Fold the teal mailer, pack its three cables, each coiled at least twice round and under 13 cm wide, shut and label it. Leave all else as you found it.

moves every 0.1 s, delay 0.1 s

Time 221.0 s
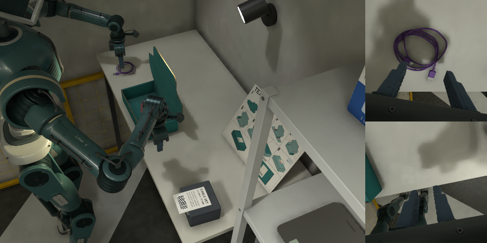C547 R478784484500600500542500409024e454725413 L428799624500600500518500402057e356726631

L512515494500503500500
L511515495
L507516497500501500500
L503517499
L500516500
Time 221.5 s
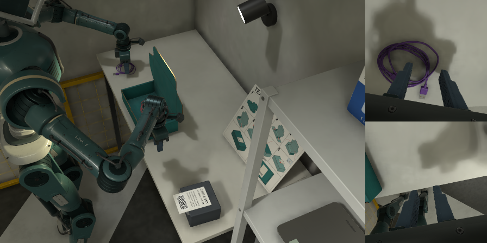C547 R478784484500600500542500409024e454725413 L433808622500600499515499401044e362731628

L500512500
L500506500
hold
L500504499501500500491
hold
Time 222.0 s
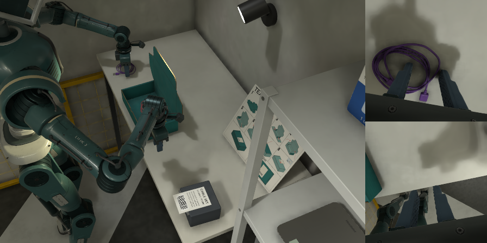C547 R478784484500600500542500409024e454725413 L432810622500600499515499401042e362732627

hold
hold
L500504502501500500491
hold
hold
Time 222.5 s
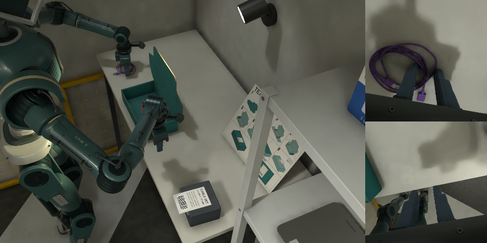C547 R478784484500600500542500409024e454725413 L433810621500600499514499401027e362732627

hold
L500504502501500500490
hold
L499504502
L499504502
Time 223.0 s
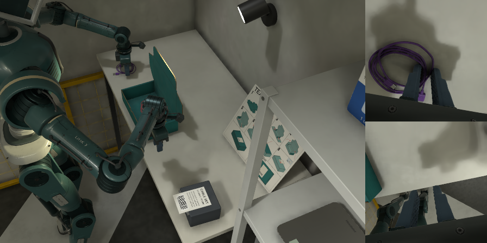C547 R478784484500600500542500409024e454725413 L433810621500600499514499401018e362732627

L499504502501500500491
hold
L499504502
hold
L499504502501500500495
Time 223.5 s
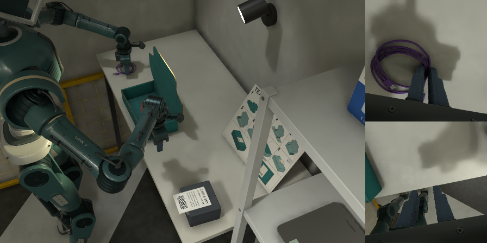C547 R478784484500600500542500409024e454725413 L433810621500600499514499401008e362732627

hold
L499504502
hold
hold
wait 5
L499500502
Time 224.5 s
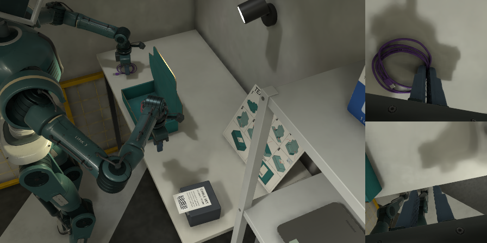C547 R478784484500600500542500409024e454725413 L433810620500600499514499401004e362732627

L499492503
L499483503500500500500
L498477504
R500500500 L497476506
L497475508
